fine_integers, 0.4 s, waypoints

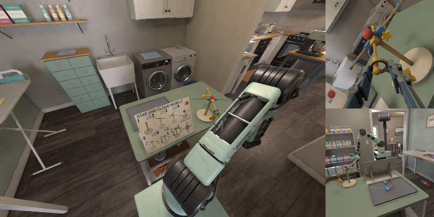R 302 -495 1021, 91 -30 -28, -41 -68 -61, 35. Base. Head -27 44. Camera -7 98 1588, 64 -33 -70, -45 -89 0
30153,-49490,102087,-20607,11230,-17378,3545,0,0,0,-4701,7687

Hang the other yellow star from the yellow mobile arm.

30147,-49491,102094,-20621,11235,-17373,5365,0,-14,0,-4701,7687
